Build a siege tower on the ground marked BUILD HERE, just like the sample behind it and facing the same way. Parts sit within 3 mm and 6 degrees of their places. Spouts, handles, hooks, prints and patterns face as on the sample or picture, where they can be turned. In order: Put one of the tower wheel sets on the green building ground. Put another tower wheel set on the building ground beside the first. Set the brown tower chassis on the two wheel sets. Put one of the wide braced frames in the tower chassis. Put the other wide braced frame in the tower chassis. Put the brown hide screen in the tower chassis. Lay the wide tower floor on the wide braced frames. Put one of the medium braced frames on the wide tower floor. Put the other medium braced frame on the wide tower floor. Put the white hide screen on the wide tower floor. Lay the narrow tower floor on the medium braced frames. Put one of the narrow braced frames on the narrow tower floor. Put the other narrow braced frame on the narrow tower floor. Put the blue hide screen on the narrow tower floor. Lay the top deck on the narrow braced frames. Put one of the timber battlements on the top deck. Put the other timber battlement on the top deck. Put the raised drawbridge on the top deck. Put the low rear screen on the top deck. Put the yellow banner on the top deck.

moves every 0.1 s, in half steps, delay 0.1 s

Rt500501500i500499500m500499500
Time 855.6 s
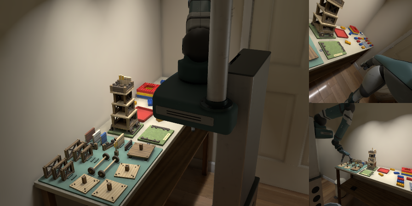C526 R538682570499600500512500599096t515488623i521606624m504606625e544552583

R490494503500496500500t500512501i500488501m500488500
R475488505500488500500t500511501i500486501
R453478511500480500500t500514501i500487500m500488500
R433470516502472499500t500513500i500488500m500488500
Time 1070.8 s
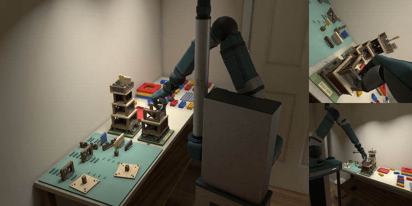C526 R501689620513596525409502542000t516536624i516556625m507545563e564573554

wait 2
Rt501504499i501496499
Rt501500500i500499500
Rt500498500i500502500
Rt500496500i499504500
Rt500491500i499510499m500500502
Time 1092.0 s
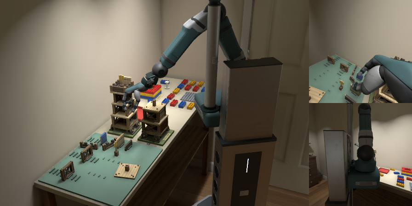C526 R464674592480589459406494533013t515527625i515567626m507544574e565569618

R485508495498500501500
R465518488497502502500
R444530480494504501500
R428536475492504502500
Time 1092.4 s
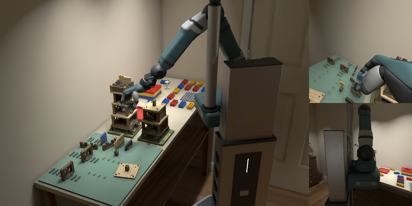C526 R460675591480589458406494534013t515527625i515567626m507544574e561571617

R419540473492504502500
R416542471492504502500
R416544471490506503500
R416544471490506503500
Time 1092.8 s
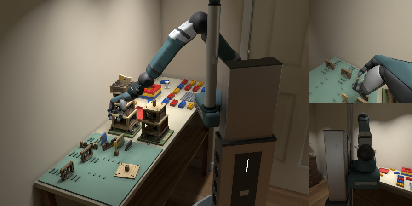C526 R444684585478586454407495536013t515527625i515567626m507544574e546580614

R416542471490506503500
R416542471490506503500
R416544471490506503500
R419546473490506503500
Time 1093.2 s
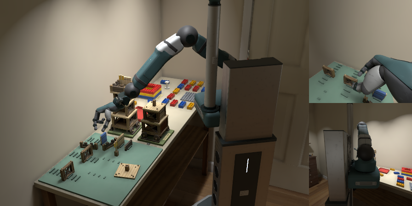C526 R426693578475582449409497540013t515527625i515567626m507544574e532595610

R435550480492504502500
R455556487495504503500
R478550494
R493540500
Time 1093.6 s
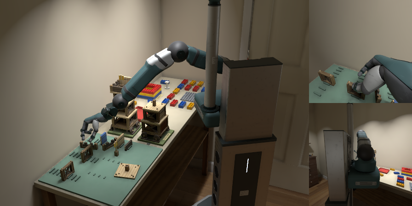C526 R412703573473579446410498543013t515527625i515567626m507544574e522611607

R499522503
hold
hold
R500498500500500500500
